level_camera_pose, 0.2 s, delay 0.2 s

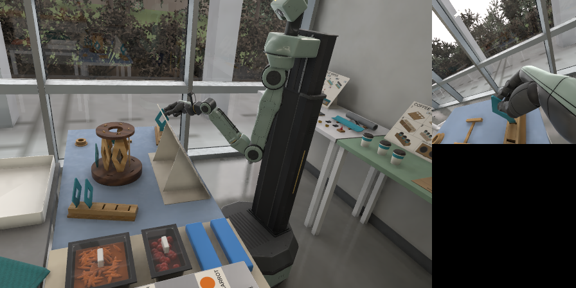R -216 584 1515, -86 47 -18, -19 3 98, 0, tips 19 46 148, 30 64 150, 8 65 149, -13 48 73. Base. Camera 1486, 5 44 90, 99 -11 0
R446646629414547482481503598000t500500500i500500500m500500500r500500500 B500500500

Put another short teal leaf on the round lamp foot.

R446644629414547482481503598000t502519493i498491496m499493496r500501496
